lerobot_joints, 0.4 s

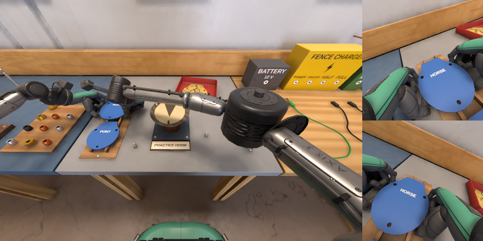R joints 95 -11 -90 62 47 -69 92, 580 228 0, 2 26 -96, 100 -9 0, 20, tips 17 23 106, 17 71 108, 6 43 75, -10 40 67, -21 39 60. L joints 52 70 -39 90 91 -52 10, 590 342 -3, -3 -40 -92, -100 9 -1, 20, tips 16 -22 106, 17 -71 108, 6 -44 74, -10 -41 66, -22 -39 60. Torso joints 171. Base. Head 0 34. Camera 183 0 372, 68 0 -73, 0 -100 0
{"right_j1.pos": 94.9, "right_j2.pos": -11.3, "right_j3.pos": -90.5, "right_j4.pos": 62.2, "right_j5.pos": 46.8, "right_j6.pos": -69.1, "right_j7.pos": 91.9, "right_grip.pos": 21, "right_thumb_x.pos": 16.8, "right_thumb_y.pos": 22.5, "right_thumb_z.pos": 106.1, "right_index_x.pos": 16.7, "right_index_y.pos": 71.0, "right_index_z.pos": 107.5, "right_middle_x.pos": 6.3, "right_middle_y.pos": 43.5, "right_middle_z.pos": 74.6, "right_ring_x.pos": -9.9, "right_ring_y.pos": 40.3, "right_ring_z.pos": 66.5, "right_little_x.pos": -21.1, "right_little_y.pos": 39.1, "right_little_z.pos": 59.5, "left_j1.pos": 52.1, "left_j2.pos": 69.6, "left_j3.pos": -38.9, "left_j4.pos": 90.4, "left_j5.pos": 91.5, "left_j6.pos": -52.1, "left_j7.pos": 10.1, "left_grip.pos": 21, "left_thumb_x.pos": 16.2, "left_thumb_y.pos": -22.3, "left_thumb_z.pos": 106.4, "left_index_x.pos": 16.7, "left_index_y.pos": -71.3, "left_index_z.pos": 107.8, "left_middle_x.pos": 6.0, "left_middle_y.pos": -43.6, "left_middle_z.pos": 74.1, "left_ring_x.pos": -9.8, "left_ring_y.pos": -40.5, "left_ring_z.pos": 66.3, "left_little_x.pos": -21.5, "left_little_y.pos": -38.6, "left_little_z.pos": 60.0, "t1.pos": 170.9, "forward.pos": 0.0, "left.pos": 0.0, "turn_left.pos": 0.0, "pan.pos": -0.1, "tilt.pos": 34.4}

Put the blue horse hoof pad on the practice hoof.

{"right_j1.pos": 95.0, "right_j2.pos": -11.2, "right_j3.pos": -90.4, "right_j4.pos": 62.4, "right_j5.pos": 46.9, "right_j6.pos": -69.2, "right_j7.pos": 91.8, "right_grip.pos": 20, "right_thumb_x.pos": 16.8, "right_thumb_y.pos": 22.6, "right_thumb_z.pos": 107.1, "right_index_x.pos": 16.6, "right_index_y.pos": 71.2, "right_index_z.pos": 107.7, "right_middle_x.pos": 6.4, "right_middle_y.pos": 43.5, "right_middle_z.pos": 73.9, "right_ring_x.pos": -9.9, "right_ring_y.pos": 40.5, "right_ring_z.pos": 66.5, "right_little_x.pos": -21.5, "right_little_y.pos": 39.3, "right_little_z.pos": 59.6, "left_j1.pos": 52.5, "left_j2.pos": 69.9, "left_j3.pos": -38.7, "left_j4.pos": 91.3, "left_j5.pos": 91.1, "left_j6.pos": -52.6, "left_j7.pos": 11.2, "left_grip.pos": 21, "left_thumb_x.pos": 16.8, "left_thumb_y.pos": -22.6, "left_thumb_z.pos": 106.4, "left_index_x.pos": 16.2, "left_index_y.pos": -71.2, "left_index_z.pos": 107.7, "left_middle_x.pos": 6.0, "left_middle_y.pos": -43.6, "left_middle_z.pos": 74.2, "left_ring_x.pos": -9.8, "left_ring_y.pos": -40.1, "left_ring_z.pos": 66.6, "left_little_x.pos": -21.4, "left_little_y.pos": -38.7, "left_little_z.pos": 60.1, "t1.pos": 170.9, "forward.pos": 0.1, "left.pos": 0.0, "turn_left.pos": 0.0, "pan.pos": 0.0, "tilt.pos": 34.4}
